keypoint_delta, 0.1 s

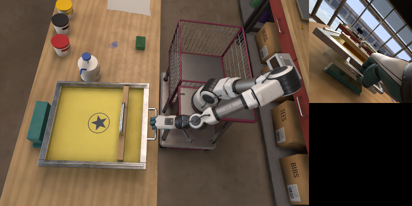R 147 1060 338, -30 94 15, -95 -31 2, 0, tips 15 41 123, 21 51 125, 4 51 124, -12 57 121. Camera 2120, 12 91 40, 99 -13 0

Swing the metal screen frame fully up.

R493448500499501500499501500t504529485i498483492m501494496r500496498
